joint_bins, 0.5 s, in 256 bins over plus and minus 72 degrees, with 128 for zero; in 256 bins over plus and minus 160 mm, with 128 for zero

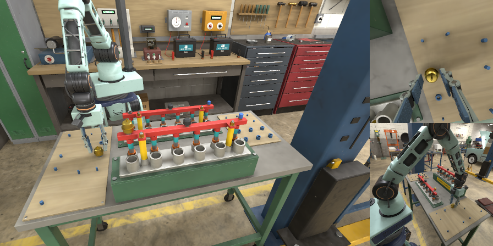R joints 28 37 8 108 -9 36 0, 469 -172 50, 0 0 -100, -25 -97 0, 46. Torso joints 420. Base. Camera 1176 -174 567, -72 43 -54, 50 87 3

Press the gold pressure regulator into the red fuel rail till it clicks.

128 128 128 128 128 128 128 10 128 128 128 128
